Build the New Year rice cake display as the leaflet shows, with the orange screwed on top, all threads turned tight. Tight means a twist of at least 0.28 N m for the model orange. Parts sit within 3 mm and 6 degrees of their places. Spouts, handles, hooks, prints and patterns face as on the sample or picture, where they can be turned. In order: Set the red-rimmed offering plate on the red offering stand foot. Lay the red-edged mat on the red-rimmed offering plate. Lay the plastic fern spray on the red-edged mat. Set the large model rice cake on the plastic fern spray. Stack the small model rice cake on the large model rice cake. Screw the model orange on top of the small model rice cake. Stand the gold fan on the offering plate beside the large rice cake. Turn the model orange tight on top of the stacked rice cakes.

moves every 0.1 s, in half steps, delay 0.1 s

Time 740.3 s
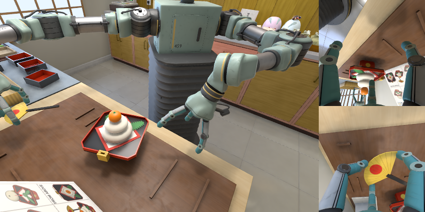C539 R375599354500600500595500533088t500481647i559535646m441535646e393543420 L526599338462592496554519418142t500582646i571459647m429459646e607541377

B499565478
B499559480
B500550482
B500539487
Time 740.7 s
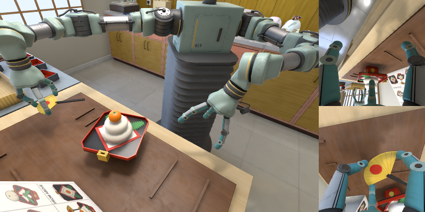C539 R393600368500600500596500527088t500481647i559535646m441535646e417544432 L543599343462592499549519415142t500582646i571459647m429459646e626541377

B499525491
B499511496
hold
hold
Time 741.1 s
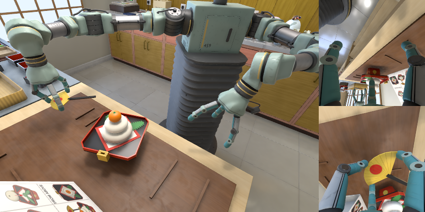C539 R400599373500600500597500525088t500481647i559535646m441535646e427544438 L549599345462592499547519414142t500582646i571459647m429459646e634541376

hold
hold
hold
hold
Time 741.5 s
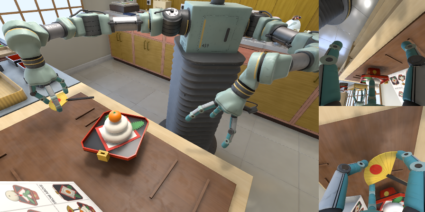C539 R399600373500600500597500525088t500481647i559535646m441535646e427544438 L548599345462593500547519414142t500582646i571459647m429459646e634541376

hold
hold
R501492497493492500500
R505484490484484501500
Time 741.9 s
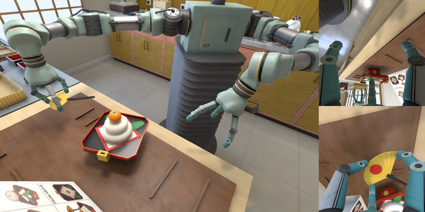C539 R399600373500600500597500525088t500481647i559535646m441535646e427544438 L548599345462593499547519414142t500582646i571459647m429459646e635541376

R510468479466470503500
R519458466452456503500 L505496504
R532442458436442503500
R547430448423432507500
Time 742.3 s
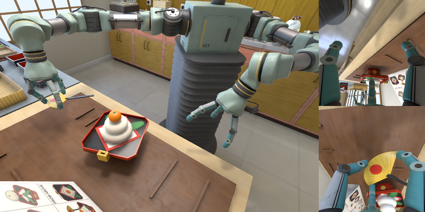C539 R400596368501598482591507541088t500481647i559535646m441535646e426541444 L548599345462593500547519414142t500582646i571459647m429459646e635541376

R567418442414426510500
R583412437409426514500
R594406432406432520500
R600406426403440527500e500514552
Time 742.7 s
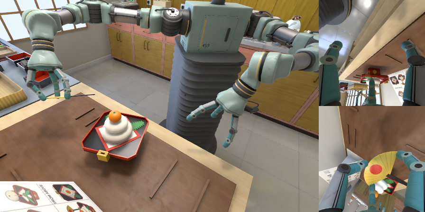C539 R411583357511581442568536564088t500481647i559535646m441535646e425535458 L548599345462593499547519414142t500582646i571459647m429459646e635541376

R600408419405454533500
R596414419410468534500
R571434437432482527500
R548456460455492519500
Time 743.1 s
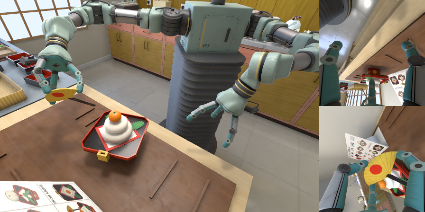C539 R426569343519546413542576549088t500481647i559535646m441535646e425537465 L548599345462593500547519414142t500582646i571459647m429459646e635541376

R526474478474498512500
R519482485483500506500
R517486486486502504500
R517486486487502506500
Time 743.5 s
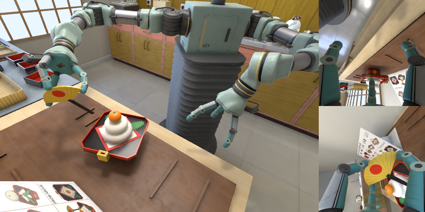C539 R431564339518532407536586537088t500481647i559535646m441535646e425538464 L548599345462593500547519414142t500582646i571459647m429459646e635541376

R517486486487502506500
R517484486485502507500
R516486487485502507500
R514484489487504509500
